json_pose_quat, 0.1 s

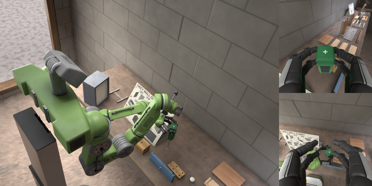R 596 -229 1323, 70 13 -71, 17 -98 -1, 37, tips 18 -27 147, 18 26 147, -18 27 147, -18 -26 147. L 622 -248 1128, 49 -73 -48, -84 -55 -1, 35, tips 18 25 146, 18 -26 146, -18 -25 145, -18 25 146. Base. Camera -277 -795 2340, 53 52 -67, 75 -65 8
{"right": {"position": [0.596, -0.229, 1.323], "rotation": [0.036, -0.920, -0.080, -0.382], "gripper": 0.037, "thumb": [0.018, -0.027, 0.147], "index": [0.018, 0.026, 0.147], "middle": [-0.018, 0.027, 0.147], "ring": [-0.018, -0.026, 0.147]}, "left": {"position": [0.622, -0.248, 1.128], "rotation": [0.237, 0.757, -0.411, 0.449], "gripper": 0.035, "thumb": [0.018, 0.025, 0.146], "index": [0.018, -0.026, 0.146], "middle": [-0.018, -0.025, 0.145], "ring": [-0.018, 0.025, 0.146]}, "base": [0.000, 0.000, 0.000]}

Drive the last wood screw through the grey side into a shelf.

{"right": {"position": [0.596, -0.228, 1.323], "rotation": [0.035, -0.920, -0.079, -0.382], "gripper": 0.038, "middle": [-0.018, 0.028, 0.147]}, "left": {"position": [0.627, -0.179, 1.156], "rotation": [0.219, 0.778, -0.380, 0.449], "gripper": 0.020, "thumb": [0.019, -0.012, 0.127], "index": [0.017, 0.024, 0.116], "middle": [-0.018, 0.025, 0.112], "ring": [-0.019, -0.025, 0.116]}}
